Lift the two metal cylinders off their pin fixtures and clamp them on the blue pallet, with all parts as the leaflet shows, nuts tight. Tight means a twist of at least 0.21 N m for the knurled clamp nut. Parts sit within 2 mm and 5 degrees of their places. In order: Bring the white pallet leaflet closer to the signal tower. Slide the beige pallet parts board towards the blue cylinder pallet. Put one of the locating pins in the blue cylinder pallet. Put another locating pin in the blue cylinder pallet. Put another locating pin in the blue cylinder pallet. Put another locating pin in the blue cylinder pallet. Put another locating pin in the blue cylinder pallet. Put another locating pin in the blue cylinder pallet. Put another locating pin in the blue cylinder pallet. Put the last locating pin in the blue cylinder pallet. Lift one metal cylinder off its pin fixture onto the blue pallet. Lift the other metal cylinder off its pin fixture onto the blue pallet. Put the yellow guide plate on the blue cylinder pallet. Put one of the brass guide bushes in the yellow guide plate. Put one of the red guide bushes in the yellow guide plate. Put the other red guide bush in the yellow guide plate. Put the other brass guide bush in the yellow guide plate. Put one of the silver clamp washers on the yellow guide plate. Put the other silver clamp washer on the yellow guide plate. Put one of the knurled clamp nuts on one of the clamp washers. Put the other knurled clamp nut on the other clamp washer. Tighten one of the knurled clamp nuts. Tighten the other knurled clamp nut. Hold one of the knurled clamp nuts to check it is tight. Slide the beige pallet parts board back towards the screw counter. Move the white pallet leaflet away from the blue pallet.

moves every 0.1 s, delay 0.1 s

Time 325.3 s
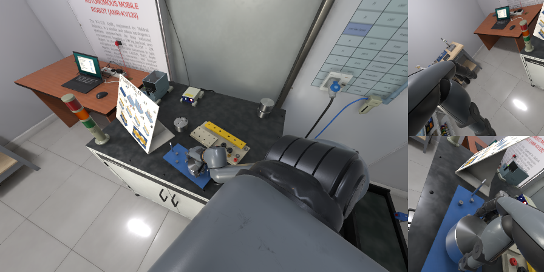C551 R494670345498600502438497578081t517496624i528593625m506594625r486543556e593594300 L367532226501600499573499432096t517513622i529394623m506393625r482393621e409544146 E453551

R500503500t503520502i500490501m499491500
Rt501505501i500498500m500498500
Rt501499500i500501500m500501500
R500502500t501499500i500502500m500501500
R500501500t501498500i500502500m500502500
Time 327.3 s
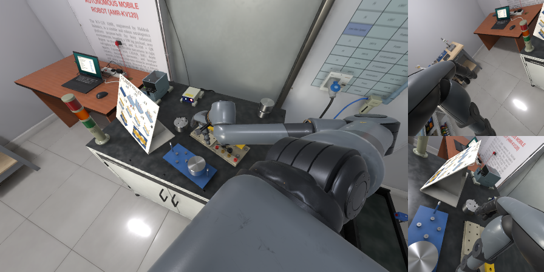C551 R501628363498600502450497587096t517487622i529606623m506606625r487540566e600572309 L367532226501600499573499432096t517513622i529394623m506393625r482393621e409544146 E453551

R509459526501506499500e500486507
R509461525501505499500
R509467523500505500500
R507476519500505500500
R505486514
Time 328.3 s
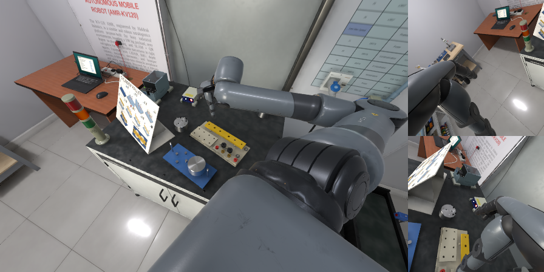C551 R507605378498600502461497592096t517487622i529606623m506606625r487540566e599566314 L367532226501600499573499432096t517513622i529394623m506393625r482393621e409544146 E453551

hold
hold
R500501500
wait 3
B506500504
B520500513
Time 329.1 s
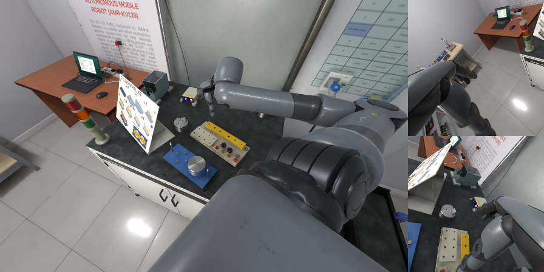C551 R507606378498600503461497592096t517487622i529606623m506606625r487540566e599566314 L367532226501600499573499432096t517513622i529394623m506393625r482393621e409544146 E453551

B534501524
R493502505 B540501529
R491503506 L490504506 B535501525
R496501502500500499500 B522500514
L505498495
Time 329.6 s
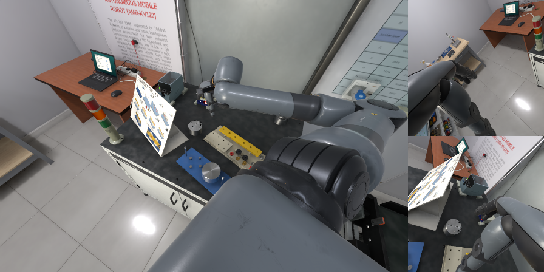C551 R507606378499600502461497592096t517487622i529606623m506606625r487540566e600566312 L367533225501600499573499432096t517513622i529394623m506393625r482393621e410544144 E453551

R511495491
hold
hold
hold
hold
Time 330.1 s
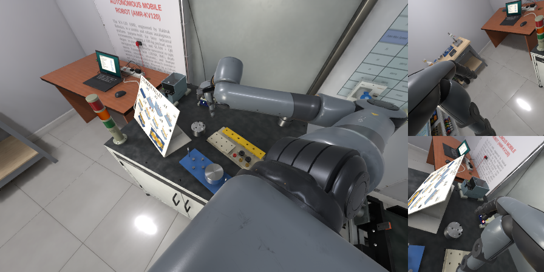C551 R506605379498600503461496592096t517487622i529606623m506606625r487540566e596566316 L367531226500600500573500432096t517513622i529394623m506393625r482393621e406544148 E453551

hold
hold
hold
L507497495
R502501499 L503500499
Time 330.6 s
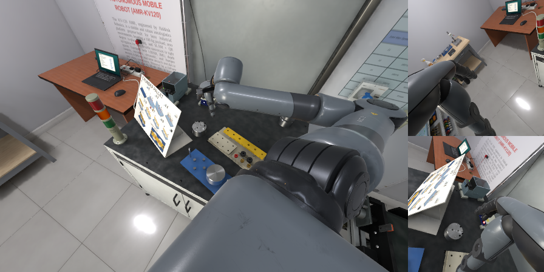C551 R507606379499600503461497592096t517487622i529606623m506606625r487540566e599566314 L367533226501600499573499432096t517513622i529394623m506393625r482393621e409544145 E453551

R498506502e500505500 L497507502e500505500
R496512503e500511500 L495513503e500511500
R498516501e500516500 L497517502e500516500
R501520499e500519500 L501519499e500520500
R502524498e500522500 L503523498e500524500
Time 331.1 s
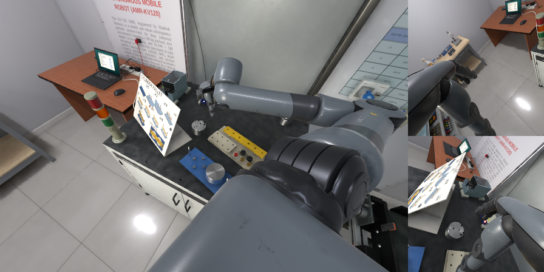C551 R507606379499600503461497592096t517487622i529606623m506606625r487540566e599566313 L367533226501600499573499432096t517513622i529394623m506393625r482393621e409544145 E453551

R502526499e500523500 L502525499e500526499
R500525500e500524500 L500526500e500525500
R499524501e500523500 L498525501e500524500
R499523501e500523500 L499523501e500522500
R500522500e500523500 L500521500e500521500
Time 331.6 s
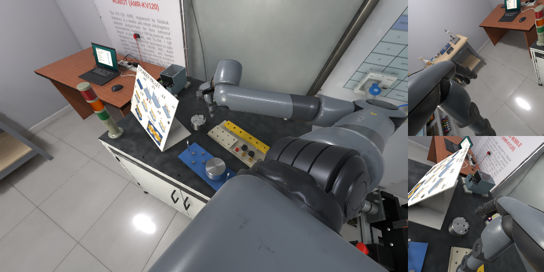C551 R506607379499600503461497592096t517487622i529606623m506606625r487540566e599566314 L367534226501600499573499432096t517513622i529394623m506393625r482393621e409545145 E453551

R501521499e500522500 L501520499e500521500
R501521499e500522500 L501522499e500523500
R500521500e500522500 L500522500e500522500
R499522501e500522500 L499522500e500522500
R500521501e500521500 L500521500e500520500
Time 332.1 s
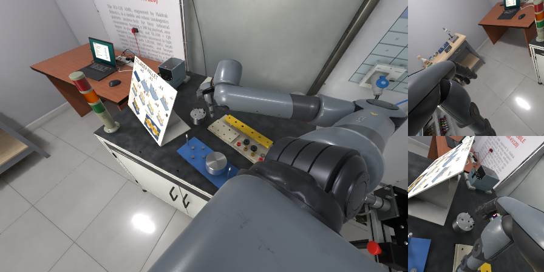C551 R506607379499600503461497592096t517487622i529606623m506606625r487540566e599566314 L367534226501600499573499432096t517513622i529394623m506393625r482393621e409545146 E453551

R500520500e500521500 L500520500e500520500
R500521499e500521500 L501521500e500521500
R500521499e500521500 L501521500e500521500
R500520500e500521500 L500521500e500521500
R500520500e500521500 L499520500e500520501
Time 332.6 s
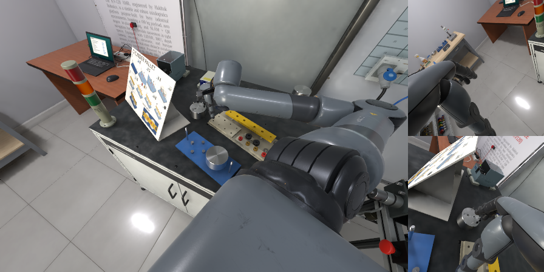C551 R506607379499600503461497592096t517487622i529606623m506606625r487540566e599566314 L367534226501600499573499432096t517513622i529394623m506393625r482393621e409545145 E453551

R500522500e500522500 L500521500e500522500
R500522500e500522500 L500521500e500521500
R500518500e500521500 L500518500e500519500
R500513500e500519500 L500513500e500514501
R500508500e500513500 L500508500
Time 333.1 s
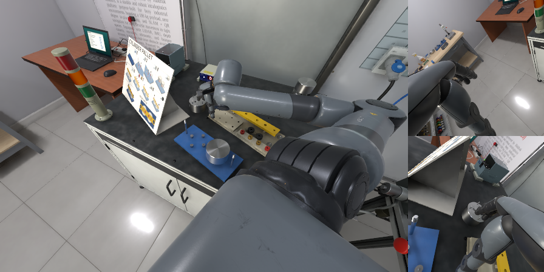C551 R506607379499600503461497592096t517487622i529606623m506606625r487540566e599567314 L367534226501600499573499432096t517513622i529394623m506393625r482393621e409546146 E453551

Re501503500
R500500500
hold
hold
hold
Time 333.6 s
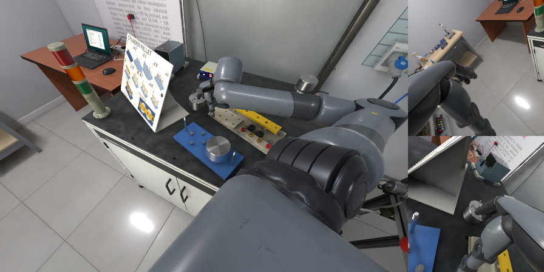C551 R506605379499600503461497592096t517487622i529606623m506606625r487540566e599566314 L367532226501600499573499432096t517513622i529394623m506393625r482393621e409543146 E453551

E490491
E469475
E450460
E446457
E461469
hold
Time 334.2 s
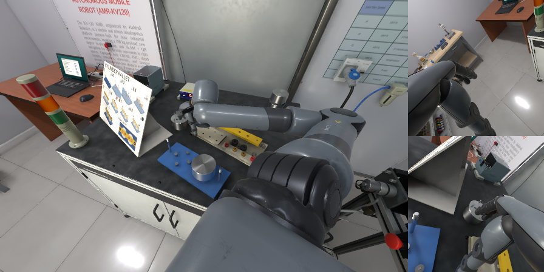C544 R483608376498600503447497585096t517487622i529606623m506606625r487540566e584568327 L370535202501600499583499444096t517513622i529394623m506393625r482393621e424546130 E444544

hold
hold
hold
hold
hold
R506495505500502500500
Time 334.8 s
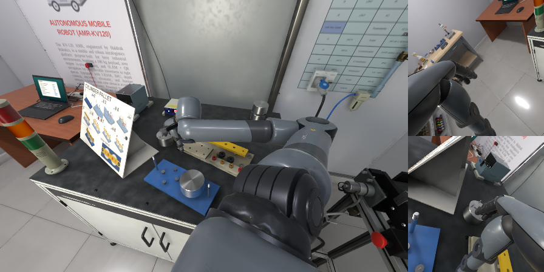C540 R472609373498600502441497581096t517487622i529606623m506606625r487540566e577569332 L372536192501600499587499450096t517513622i529394623m506393625r482393621e431547124 E440540

R514491511500505500500
R525491518500508500500
R533492524500511500500
R538495529501513500500
R541496531501514500500
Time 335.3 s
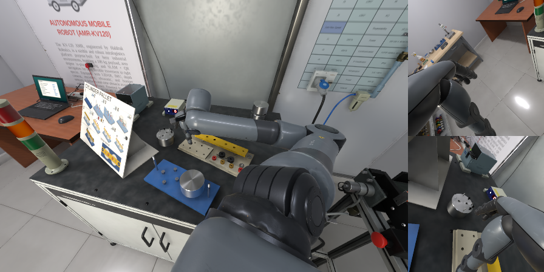C540 R482605381498600503450497587096t517487622i529606623m506606625r487540566e581572328 L372536192501600499587499450096t517513622i529394623m506393625r482393621e431547124 E440540

R542497531501514499500e509504487
R541497531501514499500e507502490
R541498532500514500500e506501492
R541498532501514500500
R541498531501514499500
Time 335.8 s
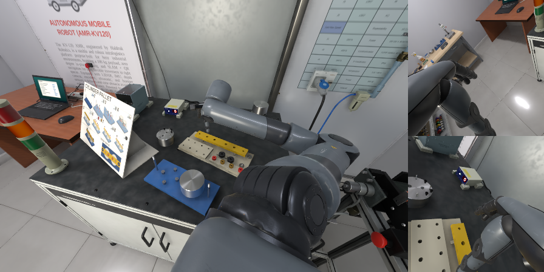C540 R506603399498600504477496597096t517487622i529606623m506606625r487540566e585575321 L372536192501600499587499450096t517513622i529394623m506393625r482393621e431547124 E440540

R542497531501514499500
R541497531501514500500e500499500
R541498531501514500500e500496502
R541498531501514499500
R541497531501514499500
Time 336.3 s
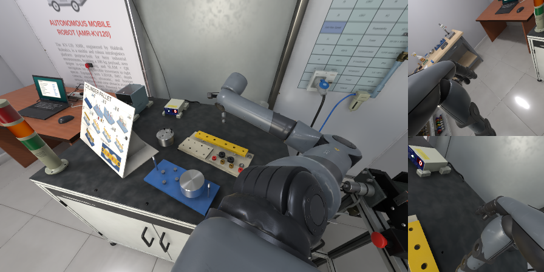C540 R529602416500600505503495600096t517487622i529606623m506606625r487540566e586575320 L372536192501600499587499450096t517513622i529394623m506393625r482393621e431547124 E440540

R541497532501514499500
R541498531501514499500e494494510
R541498531501514499500e494490511
R541497531501514500500
R540497532501514500500
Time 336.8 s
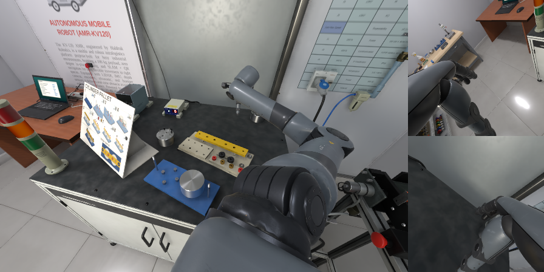C540 R551601433502600505528495596096t517487622i529606623m506606625r487540566e583573325 L372536192501600499587499450096t517513622i529394623m506393625r482393621e431547124 E440540

R540497532501514499500
R540498532501514499500 L500500500
R540499532501514499500
R539500532501513499500e474482524
R537501531501512499500
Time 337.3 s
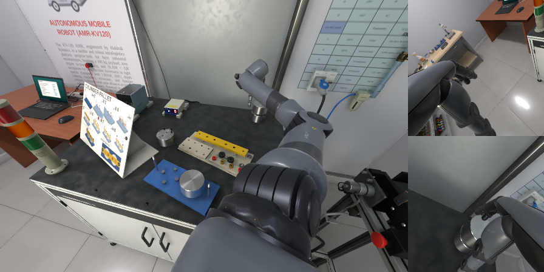C540 R573600450503600504552495585096t517487622i529606623m506606625r487540566e574567335 L372536192501600499587499450096t517513622i529394623m506393625r482393621e431547124 E440540

R530501524502510498500
R521502518502508498500
R514504513501505499500
R508506509501503499500
R503506505
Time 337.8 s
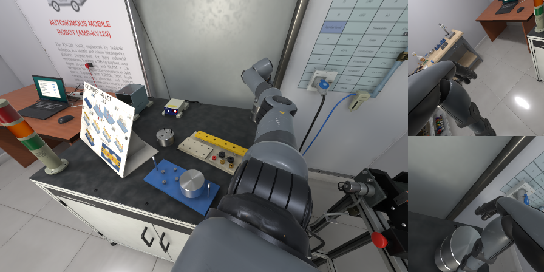C540 R586601459504600505564494577096t517487622i529606623m506606625r487540566e555562348 L372536192501600499587499450096t517513622i529394623m506393625r482393621e431547124 E440540

hold
hold
hold
hold
R501500498501506500500
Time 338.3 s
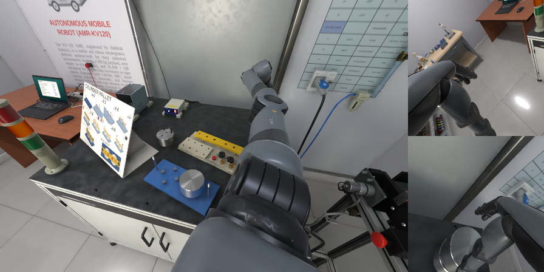C540 R587603460505600505565493576096t517487622i529606623m506606625r487540566e550562350 L372536192501600499587499450096t517513622i529394623m506393625r482393621e431547124 E440540

R502501495501512500500
R503501492500512500500
R503500492500509500500e511499497
R502499495500505500500e508498496
Re503498498
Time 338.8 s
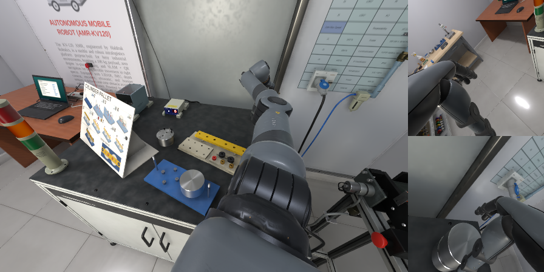C540 R588603457506600505577492564096t517487622i529606623m506606625r487540566e553563348 L372536192501600499587499450096t517513622i529394623m506393625r482393621e431547124 E440540

hold
R500500500500500500500
hold
hold
R499508500
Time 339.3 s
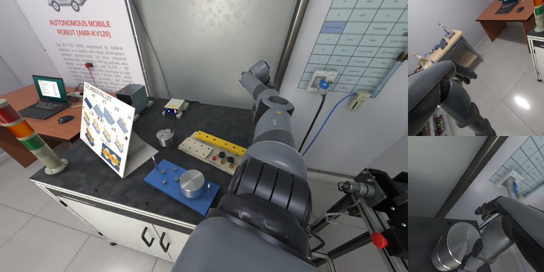C540 R588603457506600505577492563096t517487622i529606623m506606625r487540566e554562348 L372536192501600499587499450096t517513622i529394623m506393625r482393621e431547124 E440540

R499515500
R499518500
R500517500
R500514500
R500509499
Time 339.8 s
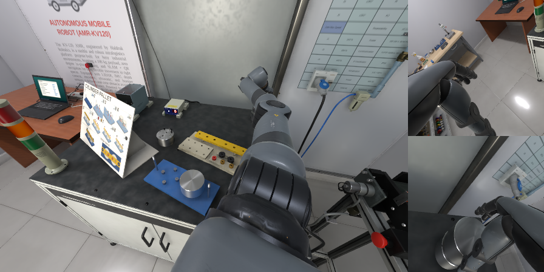C540 R588610457506600505577492563096t517487622i529606623m506606625r487540566e553565348 L372536192501600499587499450096t517513622i529394623m506393625r482393621e431547124 E440540

R500504500
R500501500
hold
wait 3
Rt500505501i500496501m500496499
hold
